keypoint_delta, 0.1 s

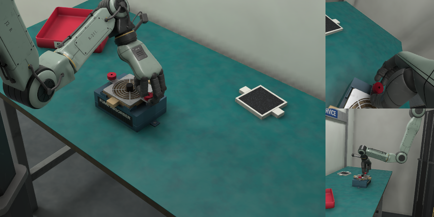R -34 894 1163, 1 100 0, 64 0 -77, 32, tips 19 31 149, 31 82 150, 8 82 150, -14 49 79. Base. Camera 992, 1 63 78, 100 -1 0

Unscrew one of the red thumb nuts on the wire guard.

R500500499496500504502501497t500500500i500500500m500500500r500500500 B500500500
